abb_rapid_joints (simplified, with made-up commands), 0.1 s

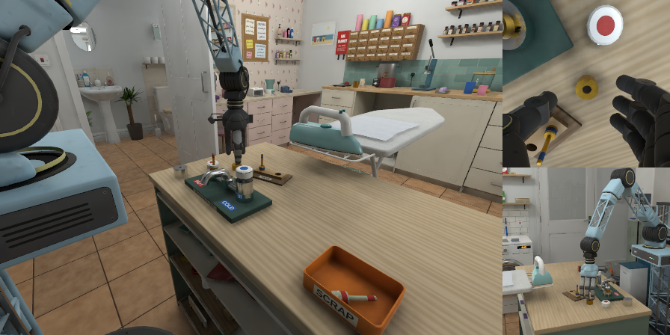R joints -19 40 4 109 -4 32 -32, 644 241 69, 0 0 -100, 53 85 0, 76, tips 0 -52 176, 30 48 179, 0 47 178, -30 47 178. Torso joints 477. Camera 129 -455 386, 59 70 -40, 76 -65 -1
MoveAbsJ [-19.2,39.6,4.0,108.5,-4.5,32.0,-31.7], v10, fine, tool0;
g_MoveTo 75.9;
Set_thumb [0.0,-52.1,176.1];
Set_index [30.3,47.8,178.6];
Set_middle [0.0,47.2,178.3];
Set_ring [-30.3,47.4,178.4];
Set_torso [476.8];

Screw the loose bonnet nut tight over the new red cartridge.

MoveAbsJ [-19.4,41.6,3.8,108.6,-4.7,30.0,-31.4], v150, fine, tool0;
g_MoveTo 57.0;
Set_thumb [0.0,-41.0,176.1];
Set_index [30.3,36.8,178.6];
Set_middle [0.0,37.1,178.3];
Set_ring [-30.3,37.4,178.4];
